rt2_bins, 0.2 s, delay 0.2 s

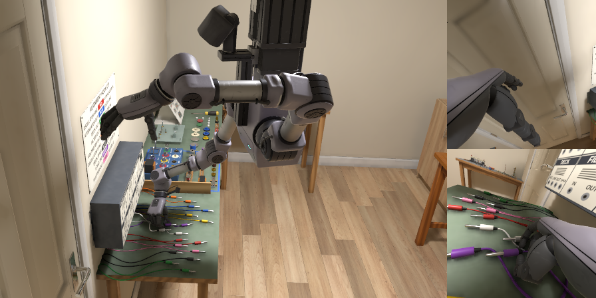R 362 -297 800, -17 28 -94, 59 79 12, 6, tips 16 31 108, 22 61 109, 5 44 74, -11 40 66, -27 38 59. L 503 367 1620, 13 -18 -98, -98 15 -16, 96, tips 15 12 123, 26 -105 124, 5 -106 125, -16 -106 122, -40 -102 103. Base. Camera 527 1375 2103, -23 -86 -47, -97 23 4

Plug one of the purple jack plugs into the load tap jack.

0 128 128 129 128 128 125 255 128 129 128 128 127 128 128 128 128 128 128 128 128 128 128 128 128 128 128 128 128 0 128 128 128 128 128 128 128 128 128 128 128 128 128 128 128 128 128 128
